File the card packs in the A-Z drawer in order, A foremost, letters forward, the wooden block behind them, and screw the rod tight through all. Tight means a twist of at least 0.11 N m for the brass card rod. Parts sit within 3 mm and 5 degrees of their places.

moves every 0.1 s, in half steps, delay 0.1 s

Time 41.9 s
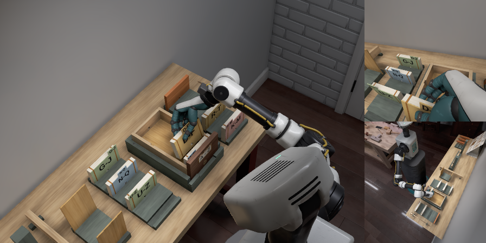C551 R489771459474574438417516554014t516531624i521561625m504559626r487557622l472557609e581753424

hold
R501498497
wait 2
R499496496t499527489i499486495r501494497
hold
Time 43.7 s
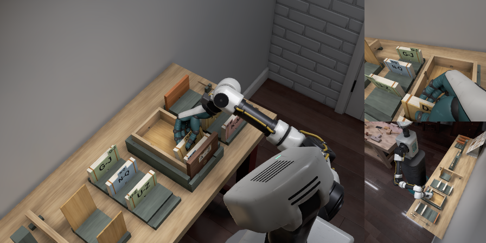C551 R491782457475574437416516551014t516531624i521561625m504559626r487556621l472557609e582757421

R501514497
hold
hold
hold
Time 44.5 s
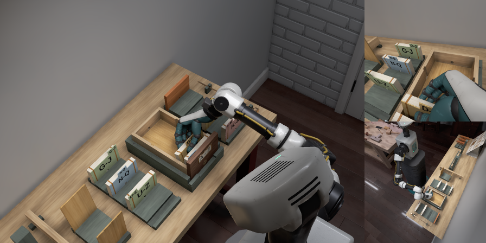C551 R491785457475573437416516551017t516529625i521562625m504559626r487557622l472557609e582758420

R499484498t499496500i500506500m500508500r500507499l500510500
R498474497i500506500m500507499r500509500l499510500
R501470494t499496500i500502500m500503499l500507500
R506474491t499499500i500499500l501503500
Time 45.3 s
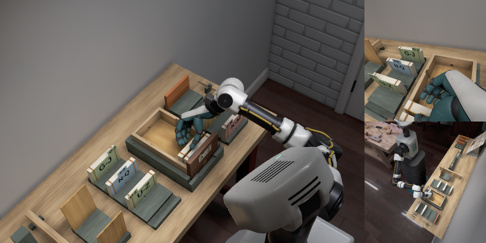C551 R493778456475573437416516551026t515526625i521567625m504567625r487568622l473569609e586754422

R462434495503502508500
R432454493503502508500
R404482491503502508500
R386498494505502507500
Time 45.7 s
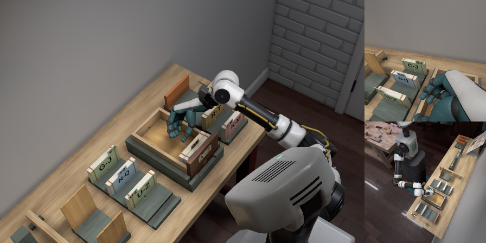C551 R485768455471574439416510553026t515526624i521567625m504567625r487568622l473569609e582753424

R378510492506502508500
R379512491506502508500
R383518489506502508500
R384522490506502508500
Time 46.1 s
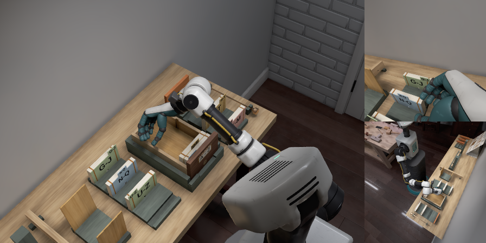C551 R461770454466574441416504554026t515526624i521567625m504567625r487568622l473569609e553764417

R386526489506502508500
R387530491506502508500
R387530491506504508500
R389530491506504508500
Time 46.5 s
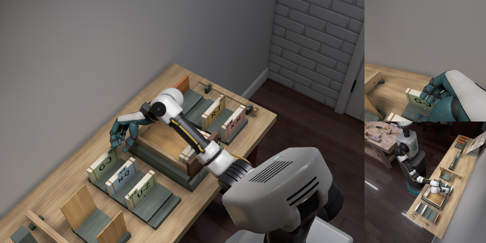C551 R438776452462573443416498554026t515526624i521567625m504567625r487568622l473569609e530763409

R402524492506504508500
R426520495
R460510498504502502500
hold
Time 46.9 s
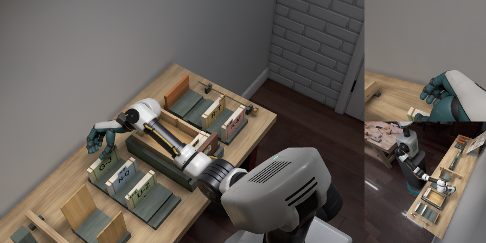C551 R420781451459573445417494555026t515526624i521567625m504567625r487568622l473569609e516756406

R502498499
hold
R501498497
R499514498t500496500i500504500m500504500r500504500l500504500
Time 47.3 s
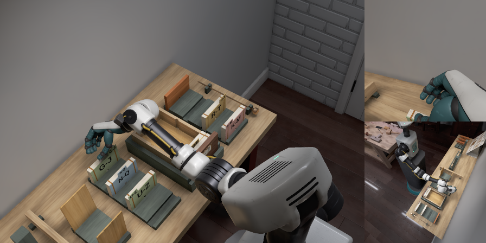C551 R419781451458573446417493555026t515526624i521567625m504567625r487568622l473569609e514755406

R499542498501502502500
R501564497
R501570497
R502550499
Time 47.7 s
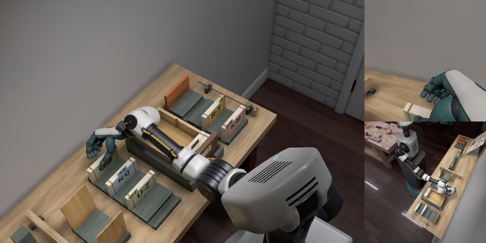C551 R419790451457573447417493556033t515523625i521571625m504571625r487571622l473573609e514756405

R502524499
hold
hold
hold
hold
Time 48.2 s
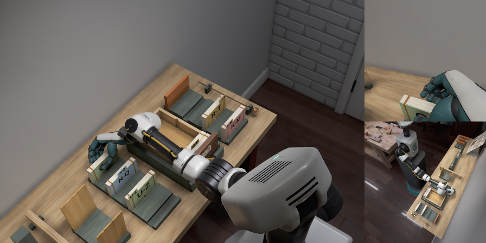C551 R419795452457573447418492556034t515523625i521571625m504571625r487572622l473573609e514755405

Rt500507500i500495500m500495500r500495500l500495500
hold
Rt500506500i500495500m500495500r500495500l500495500
Rt500505500i500495500m500495500r500495500l500495500
Rt500505500i500495500m500495500r500495500l500495500
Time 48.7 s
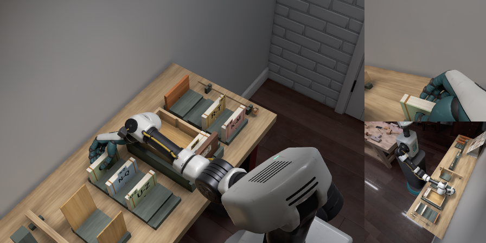C551 R419796452457573447418492556023t515529625i521566625m504566625r487567622l472568609e514756405

Rt500502500i500495500m500495500r500494500l500495500
Rt500500499i500500499m500495500r500494500l500495500
Rt500504499i500498499m501500500r500495500l500495500
Rt502516496i500494498m501499499
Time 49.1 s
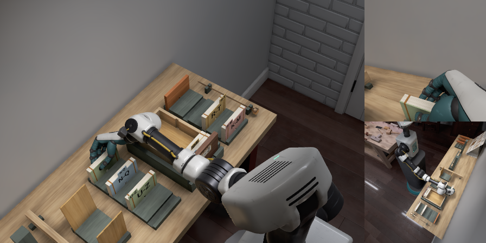C551 R419795452457573447418492556018t515529625i521563626m504561625r487560622l472562609e514755405

Rt503526492i499488497m500497498r501497499
Rt503531488i499484495m500493497r501495498
Rt502528488i499483494r501494498
R501490497t502528488i499482493m501492496l500499500
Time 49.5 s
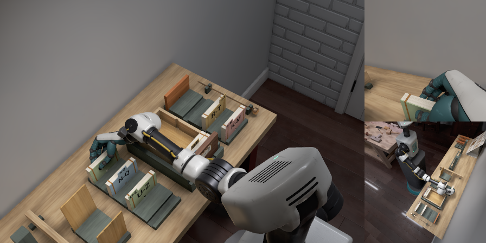C551 R419795452457573447418492556015t516533625i521563626m504561625r487559622l472559609e514755405

R501474497
R506448498499500498500m500492497
R513420501498500497500
R521398502497500492500
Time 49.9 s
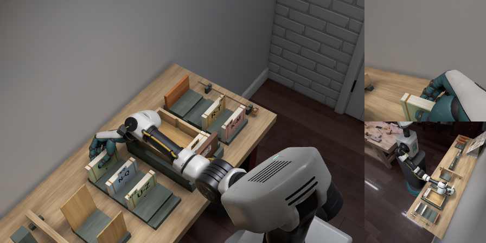C551 R419792452458573447417493556014t516533624i520563625m504561625r487558622l472558609e515756405

R529386504496500491500
R546394507495500489500
R572418509495498489500
R595452507493498490500
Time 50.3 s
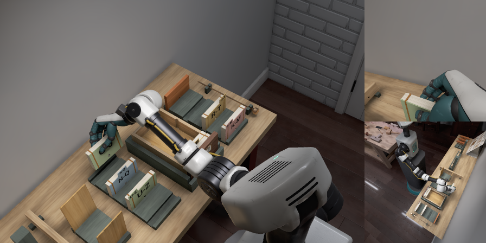C551 R427770453462574445418500557014t516533624i520563625m504560625r488558622l472558609e518756409

R612482508494498492500
R619500507494498492500
R619508507494496492500
R619508507494496492500
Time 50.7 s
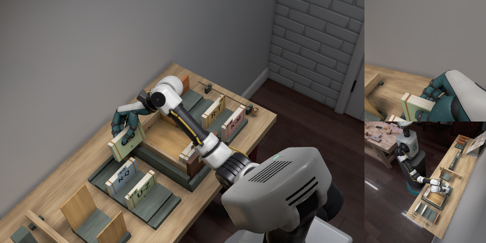C551 R448767455467574442417507556014t516533624i520563625m504560625r488558622l472558609e537762415

R617508507496498491500
R617508507496498491500
R613508509495498493500t501528489m501493497
R601508516497498495500
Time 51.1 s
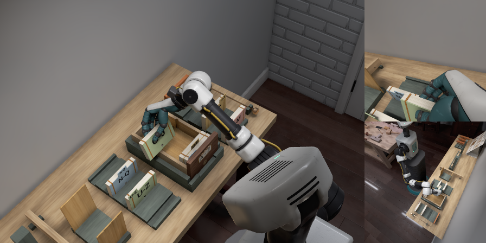C551 R469769457471574440417512555014t516533624i520563625m504560625r488558622l472558609e555762420

R580508525
R550504524
R521502512499500498500
hold
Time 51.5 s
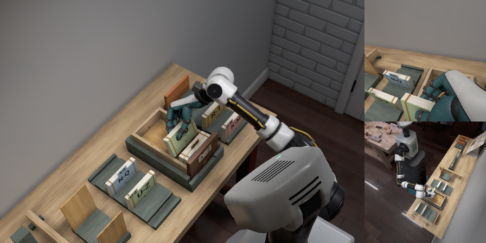C551 R485771461473574438417515554014t516532625i520562625m504560625r488558622l472558609e574755424

hold
hold
R505504497503496501500
R505510494506494501500t500528488r500494498
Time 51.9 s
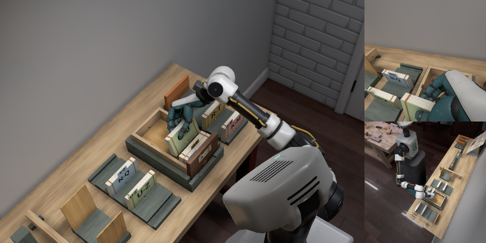C551 R486771462474574438417516554014t516532625i520562625m504560625r488558622l472558609e574755425

R504512492504494502500
R499508491
R500510493498500501500
R502516496497502502500
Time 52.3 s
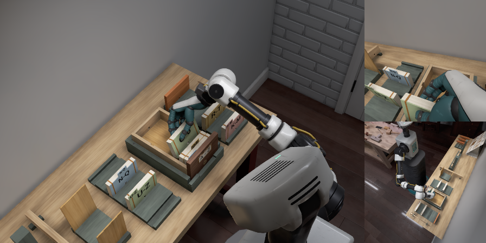C551 R486774461475575439415514551014t515532625i520562625m504560625r487557622l472558609e575756424

R507530500495502503500
R509540499496502505500
R508540497
R505534497498500501500
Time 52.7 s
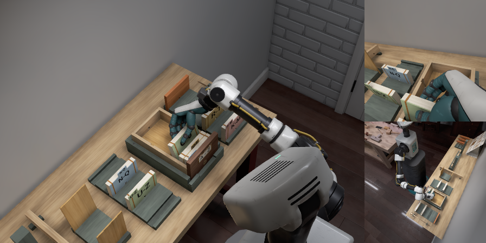C551 R487780461473573437416513552014t515532624i520562625m504560625r487557622l472558609e577757422

R501522497
R501512497t499528489
R499504498
hold
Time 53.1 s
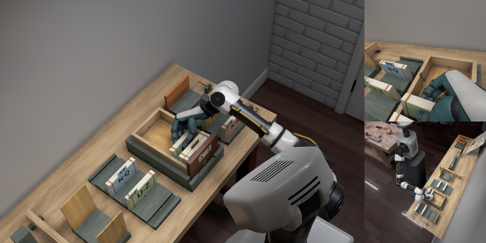C551 R488785461472572436415513552014t515532625i520562625m504560625r487557622l472558609e577759421

hold
hold
R501498497t499515496i500491498m500497499r501497499
R502498496t500501500i500500501m500499500r500499500
Rt500498500i500502500m500502500r500502500l500502500
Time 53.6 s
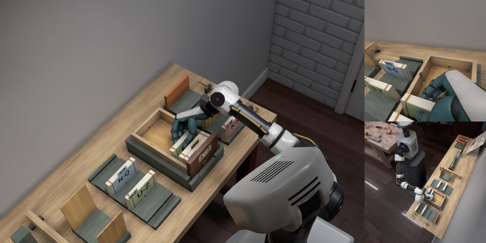C551 R488785461472572436415513552015t515531625i520562626m504561625r487557622l472558609e577759421

R499496496t500497499i500504499m500504499r500504500l500505500
R498484497t499494499i500506499m500506500r500507499l499511500
R496474498i500506499m500505500r500509499l500508500
R502470496i501502500m500502500r501506499l501506500
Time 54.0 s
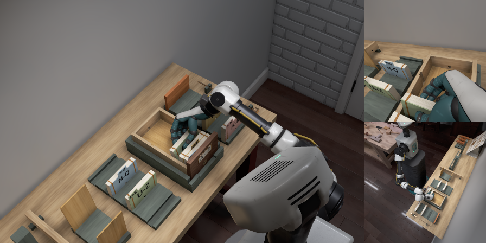C551 R488785461472572436415513552021t515529624i520567625m504565625r487562622l472563609e577759421

R506474491i501498500
R509478489t500501500
R512476489
R510456493501502504500
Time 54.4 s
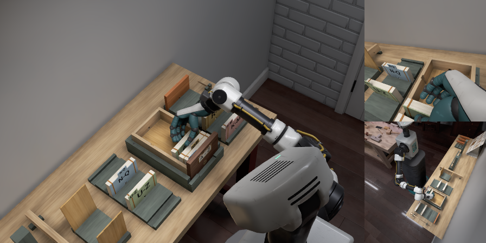C551 R489780460472572436416513552027t515525624i521567625m504567625r488568621l473569609e581756422

R509436499502502506500
R520436511503502508500
R539450524503502508500
R561474543502502511500
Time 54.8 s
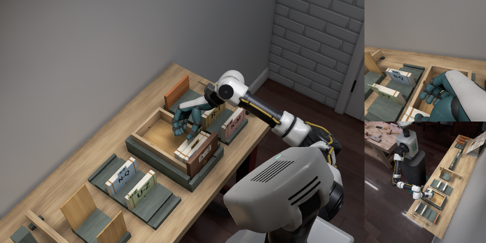C551 R491771460469572437416510553026t515526624i521567625m504567625r488568621l473569609e586750425

R577494556502502511500
R585510560502502511500
R585516560504502509500
R581524558504502509500
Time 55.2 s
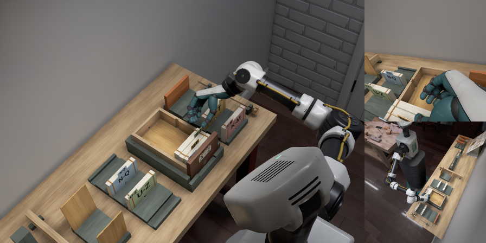C551 R505769471464570439416503554026t515526624i521567625m504567625r488568621l473569609e598735429

R580532556504502509500
R578538553501502509500
R575540553503502508500
R562534544503502508500
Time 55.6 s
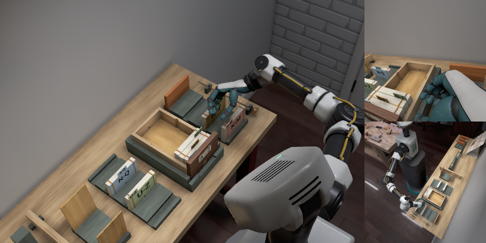C551 R521775483458569441417497556026t515526624i521567625m504567625r488568621l473569609e600731429

R549526532
R526514513501500502500
hold
R499498496
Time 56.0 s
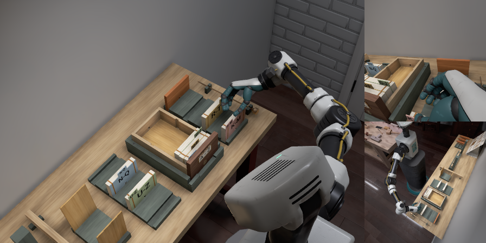C551 R531781490455568443418493556026t515526624i521567625m504567625r488568621l473569609e595735430

R498496497500500500500
hold
hold
R501526497t500496500i500504500m500504500r500504500l500504500
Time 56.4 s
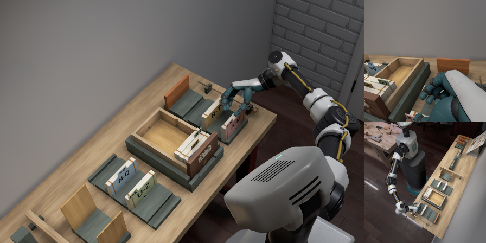C551 R531781490455568443418492556026t515526624i521567625m504567625r488568621l473569609e595735430

R499554496
R497570495
R498562497
R498538497l500501500
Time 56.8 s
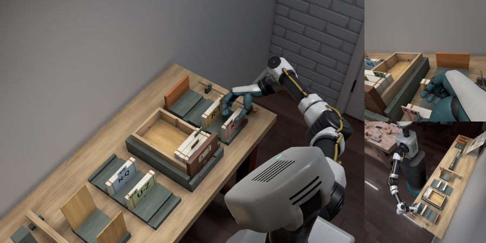C551 R531790491454568442418492556033t515523624i521571625m504570625r488571621l473573609e590740430

hold
hold
R501494494
hold
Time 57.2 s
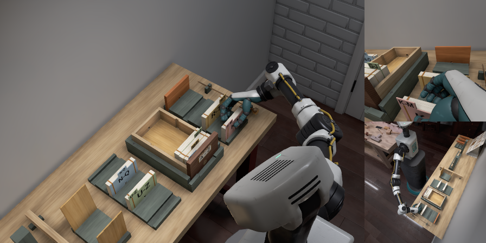C551 R531796491455568442418493556033t515522624i521571625m504571625r488572621l473573609e585742431

Rt500504500i500497500m500496500r500496500l500495500
hold
Rt500504500i500497500m500496500r500496500l500495500
Rt500504500i500497500m500496500r500496500l500495500
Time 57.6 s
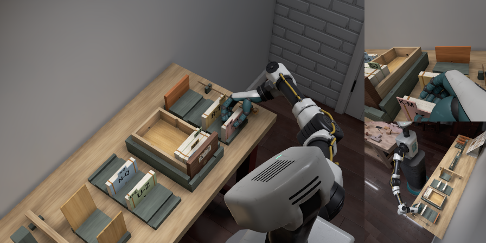C551 R531796491455568442418493556028t515525624i521569625m504568625r488569621l473570609e586742430

Ri500497500m500496500r500496500l500495500
Rt500504500i500497500m500496500r500496500l500495500
Rt500504500i500497500m500496500r500496500l500495500
Rt500504500i500497500m500496500r500496500l500495500
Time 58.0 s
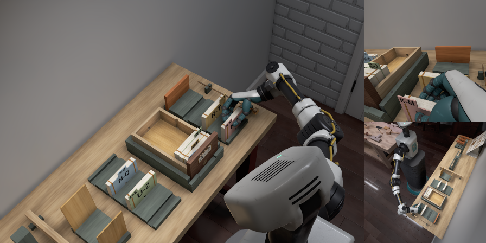C551 R531796491455568442418493556020t515529624i521565625m504563625r488564621l472564609e586742430

Rt500499500i500496500m500498500r500496500l500494500
Rt501505499i500499500r500497500l500499500
Rt502517495i499495498m500497498
Rt503527490i499490496m500494497l500502500
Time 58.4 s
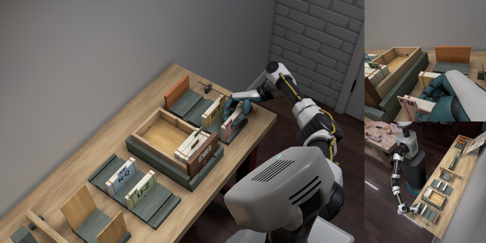C551 R531795491455568442418493556018t515529625i521563625m504561625r488559621l472558609e586742430

R499488496t503527489i499487495m500493497r500496499
R499474496i500485495m501491497r500495498
R495448496499500498500t502525490
R487420499497500495500r501495498
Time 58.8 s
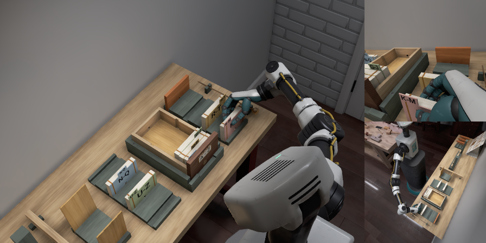C551 R531794491455568442418492556014t516533624i521564625m504561625r487559622l472560609e587742430

R480396502497500492500t501525490
R473384504496500491500
R457396508496500491500
R434424517495500489500
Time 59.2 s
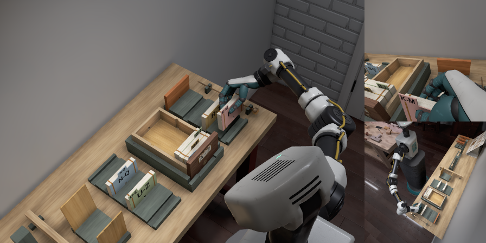C551 R527777491458569441417498556014t516533624i521563625m504561625r488558621l472560609e593735432

R408458522495500489500
R392488523493500490500
R389504501494500492500
R398508466496498491500
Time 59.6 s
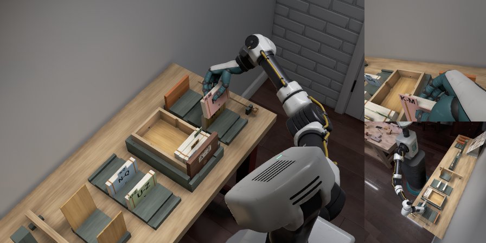C551 R512767496463569438417506556014t516533624i521563625m504561625r488558621l472560609e574737436

R415506430499498491500
R429502408498498494500
R435502399497498495500
R436504401497498495500
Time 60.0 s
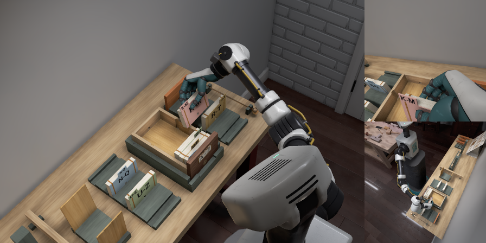C551 R494769486467570436417512555014t516533624i521563625m504561625r488558621l472560609e568745433

R441504412497498495500
R455506424
R472504446
R491502472t500525490m500491496
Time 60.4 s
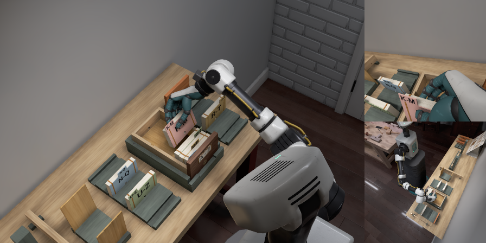C551 R483770468470569434417515554014t516533624i521563625m504561625r488558621l472560609e568754427

hold
hold
hold
R502504496503500501500
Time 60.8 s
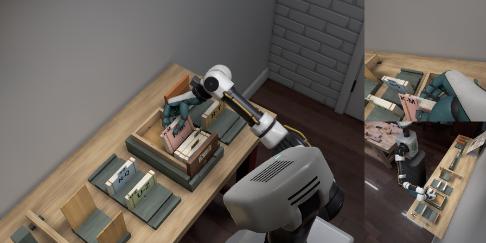C551 R482771465470569434417515554014t516533624i521563625m504561625r488558621l472560609e568756425

R507510495506498501500
R506510491506498501500
R502506492
R500508493499500503500
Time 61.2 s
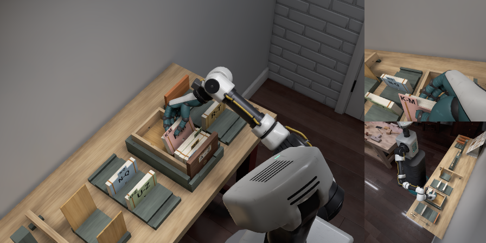C551 R483773465470571436416514553014t516533624i521563625m504561625r488558621l472560609e570756425

R503516498495502503500
R507530500493502505500
R509542499495502503500
R508542497497502502500t499524490
